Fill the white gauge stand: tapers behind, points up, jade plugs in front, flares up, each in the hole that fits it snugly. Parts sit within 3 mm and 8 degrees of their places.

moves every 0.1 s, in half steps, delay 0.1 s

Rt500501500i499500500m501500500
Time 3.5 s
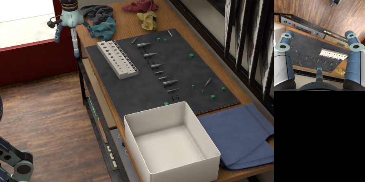C538 R434703589500600500482500598142t500418647i571541647m429541647e359600568

R503516514500502498500t500512500i490494500m510494500
R509544537502506496500
R513564551505508494500t500510499i491495499m509495499
R515572558505508494500t500507499i491495499m509495499
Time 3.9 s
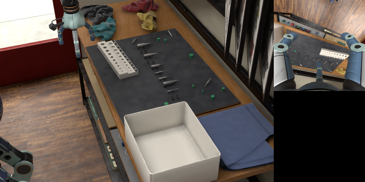C538 R435711596502600501485499599123t500430647i560535647m440535647e364602571

R515574558505508494500t500506500i490495500m510495500
R514578560505510494500t500505500i490494500m510494500
R515576558505510492500t500506500i489494500m511494500
R515576556505508492500t500507500i490494500m510494500
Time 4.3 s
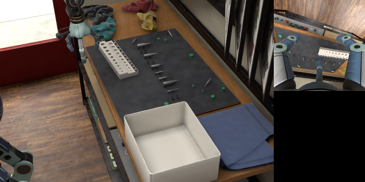C538 R439728609507600504492497600100t500438646i548528647m452528647e375609578

R513574553505508494500t500508500i490494500m510494500
R511572551505508494500t500509500i490494500m510494500
R510564545505506494500t500509500i490494500m510494500
R509552537505504494500t500509500i490494500m510494500
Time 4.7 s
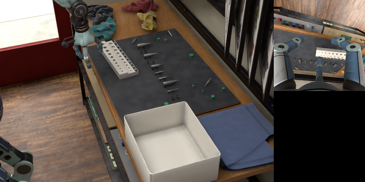C538 R441743620510599506497494600074t500449646i536521647m464521647e384617586

R506534523502504496500t500511500i490494500m510494500
R501518508502502498500t500512500i489494500m511494500
R500508500t500512500i489494500m511494500
Rt500512500i491495500m509495500
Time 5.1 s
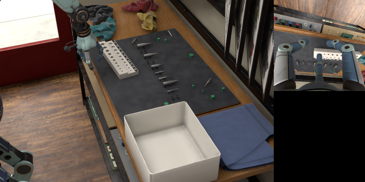C538 R442748623512599507499493600045t500463647i524514647m476514647e386620589

R500500500t500512500i495497500m505497500
Rt500512500i497498500m503498500
Rt500503499i494497498m506497498
Rt500509496i485491493m515491493
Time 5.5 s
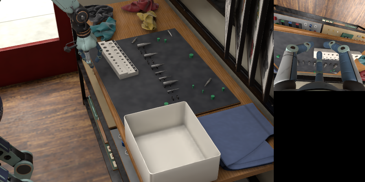C538 R442748623512599507499493600024t500476646i516509646m484509646e386620589

Rt500504499i496497498m504497498
Rt500509497i493496496m507496496 B504499501
Rt500499503i508505504m492505504 B513497505
Ri508505504m492505504 B525493511
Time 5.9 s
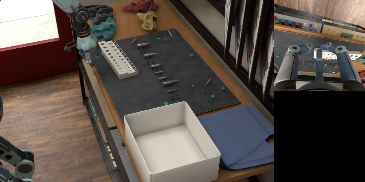C538 R443748624512599507498493600011t500483644i510506643m490506643e388620589

B537490516
Rt500499500 B548488519
B555486522
B560485524
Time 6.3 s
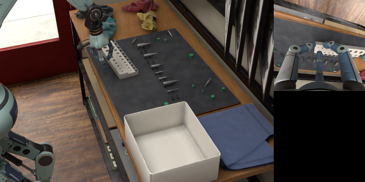C538 R460748628512599508493493599024t500480647i517510647m483510647e407620591

B560485524
B559486524
B555487523
B548488520
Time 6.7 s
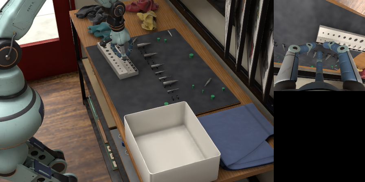C538 R482748636511599509485493599025t500480646i518510647m482510647e431620595

B538490516
B527493512
B515496506
hold
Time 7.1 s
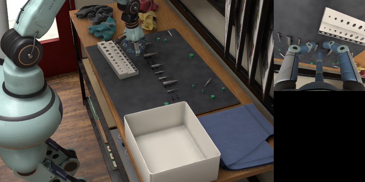C538 R493749641510599509482493598025t500480646i518510647m482510647e443620597

hold
hold
hold
hold
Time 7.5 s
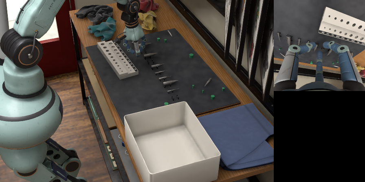C538 R492748641511599509482493598025t500480646i518510647m482510647e443620597

hold
hold
R534506482500510500500t500504500i497498500m503498500
R570512463500520500500t500505498i493496497m507496497
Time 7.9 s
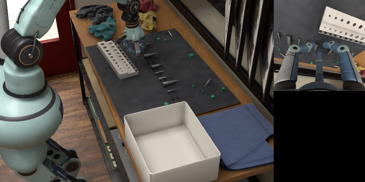C538 R497749638511599509487493599021t500482646i516509647m484510647e445621597

R587518453500524500500t500503500i497498500m503498500
R590520452500526500500t500505498i493496496m507496496
R588520451500528500500t500498501i501501501m499501501
R590520452501528498500t500499501i502501501m498501501
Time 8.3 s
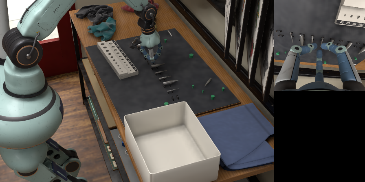C538 R517753628512599506507493599013t500484646i512507645m488507645e455629594

R592522453499526498500
R592522453499526498500
R592524453501526498500
R590524452501526498500
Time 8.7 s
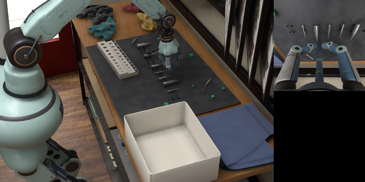C538 R535758619513599504524493597017t500484646i514508646m486508646e465640590

R590524452500528500500
R587524453500526500500
R582524456499524498500
R578524457499522498500
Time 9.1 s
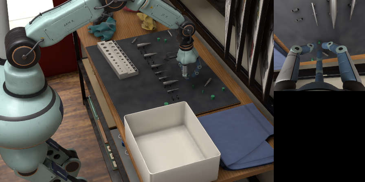C538 R554763608513599501543493590017t500484646i514508646m486508646e475656585

R566520464501520498500
R551518474501516498500
R529514485
R509510496
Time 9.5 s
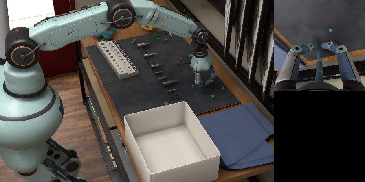C538 R565767602513599500552493585017t500484646i514508646m486508646e480669583

R502504501
hold
hold
hold
hold
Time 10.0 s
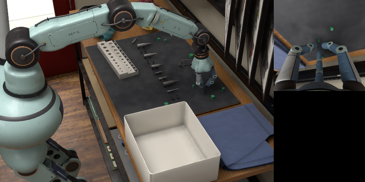C538 R565768602514599500552493585017t500484646i514508646m486508646e480670583

R500514500
R502528499
R502532499
R501528498
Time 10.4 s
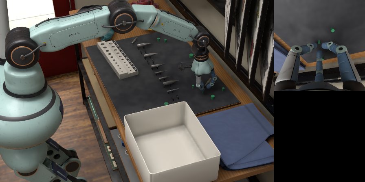C538 R566772602514599500552493585017t500484646i514508646m486508646e481673583

R500520500
R500510500
R500504500
hold
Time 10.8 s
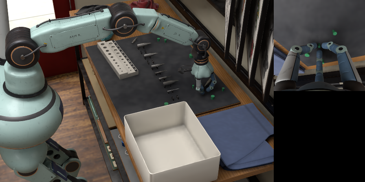C538 R566775602514599500552493585017t500484646i514508646m486508646e481675583

hold
Rt500505500i496498500m504498500
hold
Rt500505500i496498500m504498500
Rt500505500i496498500m504497500
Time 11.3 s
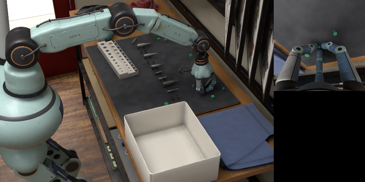C538 R566775602514599500552493585010t500488647i511507646m489507646e481675583

Rt500503500i498499500m504498500
Rt500499500i500499500m504497500
Rm504497500
Rt500502499i498498499m501499499
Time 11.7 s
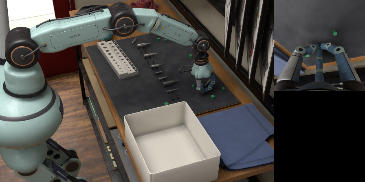C538 R566775602514599500552493585005t500488647i511506647m493504647e481675583

Rt500505498i495497497m503499497
Rm502499498
hold
Ri496497498
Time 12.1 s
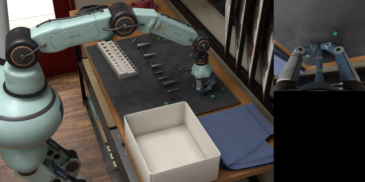C538 R566775602514599500552493585003t500490646i509506646m493504646e481675583

Rm503499499
hold
hold
R490486506
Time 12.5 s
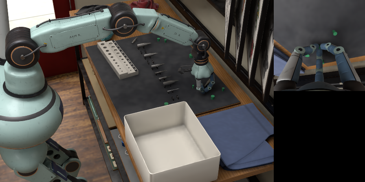C538 R566775602514599500552493585003t500490646i510506646m494504646e481675583

R476470512
R452466522501500498500
R430468535502500499500
R414472543
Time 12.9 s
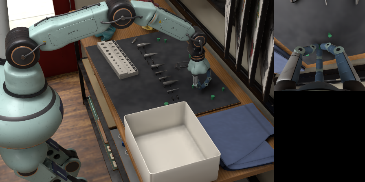C538 R556769607515599501552491585003t500490646i510506646m494504646e476659585

R404476546502500501500
R404482546
R402484548503498503500
R402488548
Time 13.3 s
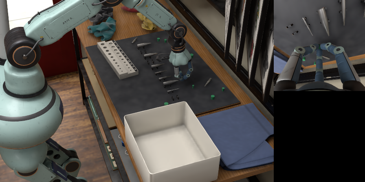C538 R535764617515599502552490585003t500490646i510506646m494504646e467643591

R402492548502500501500
R402496548504500501500
R402498548504498501500i496498499
R401502550
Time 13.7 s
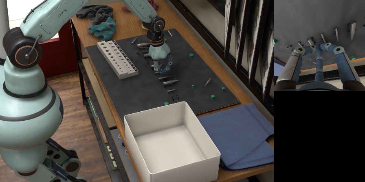C538 R516763626516599505551488585003t500490646i510506647m494504646e457633596

R402506548502498501500
R406508547504498501500
R414512543
R428514536
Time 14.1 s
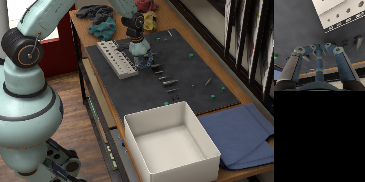C538 R492765638516599507550486585003t500490646i509507647m494504646e449629603

R445516526502500501500
R469514514
R488510505
hold
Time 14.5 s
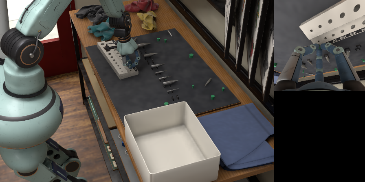C538 R485767642516598507550486585003t500490646i509507647m494504646e447629606

hold
hold
hold
hold
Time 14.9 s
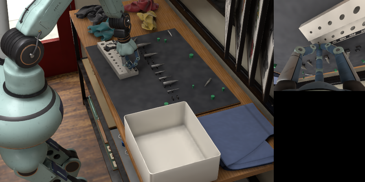C538 R484768642516598507550486585003t500490646i509507647m494504646e447629606

R501504498503500503500
R499508498506500508500
R499510498508500510500
R500510500508500508500
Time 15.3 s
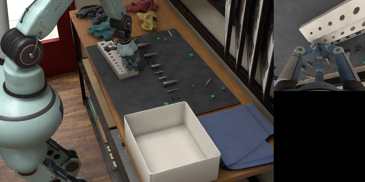C538 R484769641510599512551485585003t500490646i509507647m494504646e449630605

R502508501
R502506501i495497497
R504504501
R502504499
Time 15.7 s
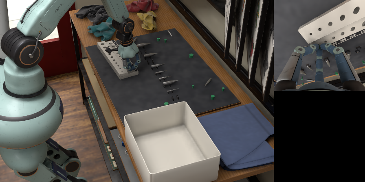C538 R485770641509599513551484584003t500490646i509506647m494504646e450631605

R502504501
R500504500
hold
hold
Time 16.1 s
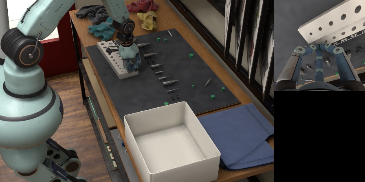C538 R485771641509599513551484584002t500491646i508506646m494504646e450632605

hold
hold
R499496502
R499490502
R500490500
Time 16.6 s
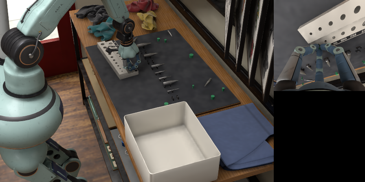C538 R485769641509599513551484584002t500491646i508506646m494504646e450631605

hold
hold
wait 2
R498502499498500501500
R496506499494500500500
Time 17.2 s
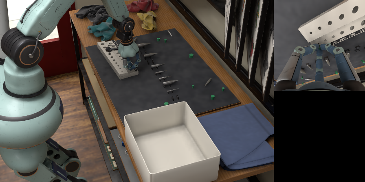C538 R485769641509599512551485585002t500491646i508506646m494504646e450631605

R498506501494500500500i498497498m502499499
R500506500
R502506501
R504506501
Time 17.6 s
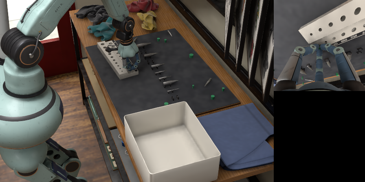C538 R484771641509599509551487585002t500491646i508506646m494504646e450632606

R504504501
R502506501
R500500500
hold
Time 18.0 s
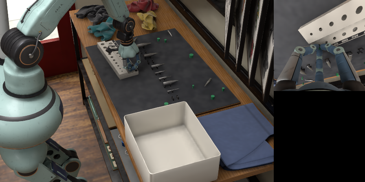C538 R485771641509599509551487585001t500491646i508506646m494504646e450632606

hold
hold
hold
hold
Rt500501499i499499499m501499499
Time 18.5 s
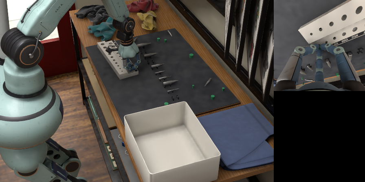C538 R485771641509599509551487585002t500491646i508506646m494504646e450632606

Rt500501500i499500500m501500500
Rt500498500i502501500m498501500
Rt500496500i504502500m496502500
Rt500495500m496502500
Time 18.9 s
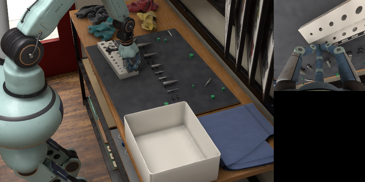C538 R485771641509599509551487585007t500489646i511508646m492505646e450632606

Ri502501500
hold
Rt500497501i499500500
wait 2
R500490500
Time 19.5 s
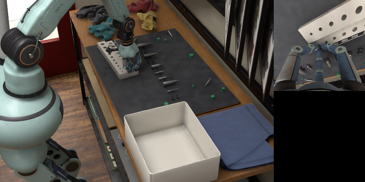C538 R485771641509599509551487585011t500486646i511508646m490506646e450632606

R500478500t500497501
R500470500t500499500i501500500m498501500
R500470500m497502500
R500482500t500501500i502499500
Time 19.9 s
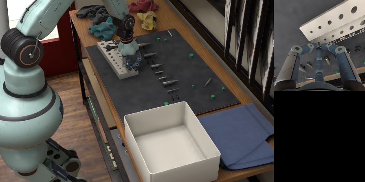C538 R485766641509599509551487585013t500484646i512508646m489506646e448628604

hold
hold
hold
hold
R499510502492500508500
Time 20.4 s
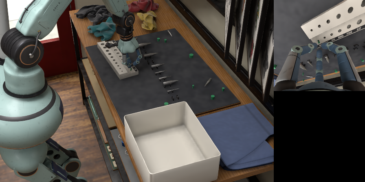C538 R485764641509599509551487585014t500485646i513507646m487508646e447628603

R499522504484500514500
R499528504486500513500
R499526502492500508500
R498516499
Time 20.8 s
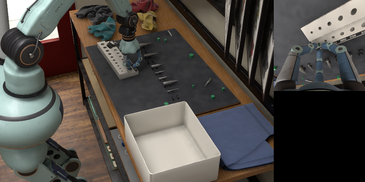C538 R484769642501600501552499585014t500485646i513507646m487508646e451634608

R496508499
hold
hold
Rt500504500i497498500m503498500
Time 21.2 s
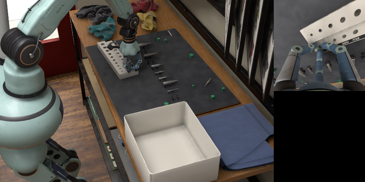C538 R484771641500600500552500585014t500485646i513507646m487508646e451635608

Rt500501499i499500499m501499499
Rt500503500i497499500m503498500
Rt500501500i499500500m501499500
Ri498499501m501499501
Rt500501500i499499500m501499500
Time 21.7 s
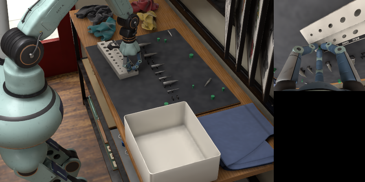C538 R484771641500600500552500585009t500488646i511506646m489506646e451635608

Rt500499500i501500500m500501500
Rt500501499i499499499m502499499
Rt500500501i500500501m501500500
Rt500500501
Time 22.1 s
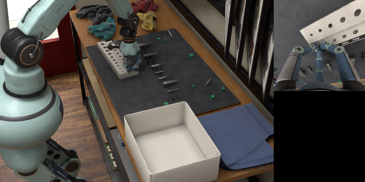C538 R484771641500600500552500585007t500488646i510506646m491506646e451635608

Ri499500500
Rt500502499i498499499m502499499
Rt500501499i499500499m500499499
Rt500498500i502501500m498501500
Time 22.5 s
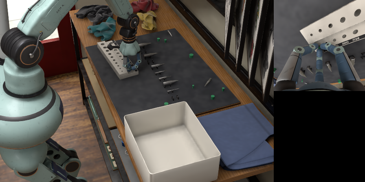C538 R484771641500600500552500585006t500489646i509506646m491505646e451635608

Rt500496500i503502500m496502500
Rm496502501
hold
hold
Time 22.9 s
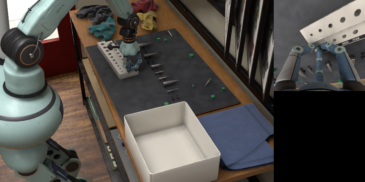C538 R484771641500600500552500585013t500485646i512507646m487507646e451635608

hold
R505486495t500497500i503501500m498501500
R517474492
R540472482501500498500t500498500
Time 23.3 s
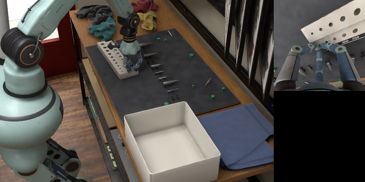C538 R485768641500600500552500586017t500483646i514508646m486508647e450633606

R566478472499500496500
R587484464499498496500
R598488459500498494500
R603492456500498494500
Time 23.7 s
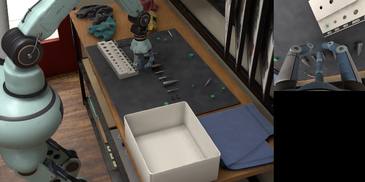C538 R506764632504600500551498586019t500482646i515508646m485508647e456634600

R603494456500498494500
R603498456500498494500
R603500456500498492500
R601504457500498492500
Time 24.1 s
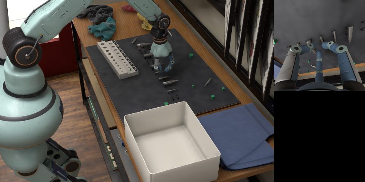C538 R526763624507600500549496587019t500482646i515508646m485508647e464642594

R603506458500498492500
R596508460500498494500
R590512460500498494500
R577514467500498494500
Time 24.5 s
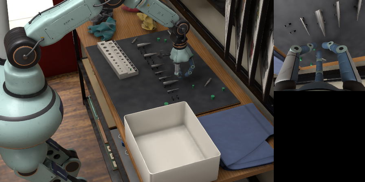C538 R550766613512599500548494588019t500482646i515508646m485508647e473654589

R558512477
R533512486499500496500
R509510496
R500504500
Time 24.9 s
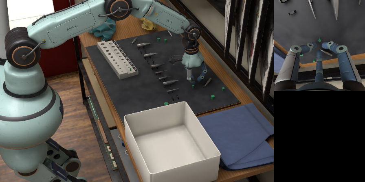C538 R556768611513599500547494588019t500482646i515508646m485508647e476661587

hold
hold
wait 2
R499516502
R502530501
